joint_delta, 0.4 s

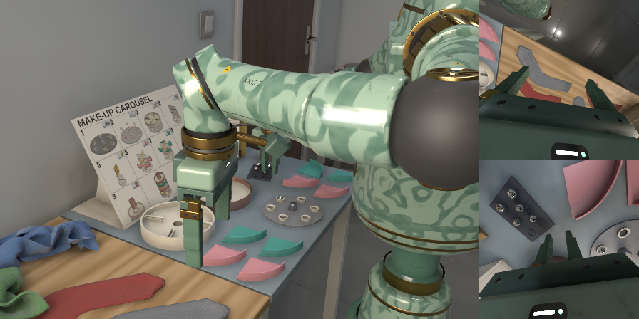R joints 25 51 -42 88 82 -92 -16, 398 -384 831, -1 0 -100, -92 40 1, 25. L joints 121 88 -122 125 121 -103 69, 328 401 1083, -1 -1 -100, 0 100 -1, 110. Torso joints 431. Base. Camera 148 945 1440, 23 -89 -40, -96 -26 3

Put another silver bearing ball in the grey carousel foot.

R536495519386517524352500 B500500500
